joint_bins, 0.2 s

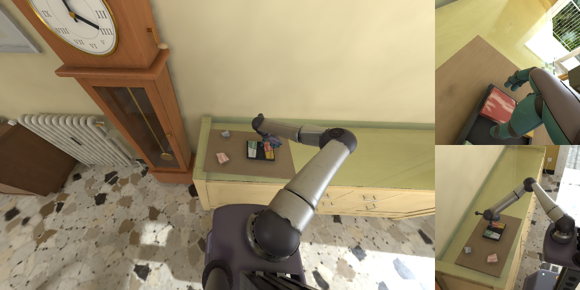R joints 41 78 60 87 77 -87 -42, 575 -149 55, 0 -1 -100, -2 -100 1, 76, tips 15 0 125, 24 90 126, 6 92 126, -10 42 58, -22 41 52. Torso joints 847. Base. Camera 16 156 821, 58 3 -82, 5 -100 0

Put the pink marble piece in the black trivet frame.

130 120 131 141 126 130 122 219 128 129 128 128 128 128 128 127 128 128 127 131 128 128 129 128 128 128 128
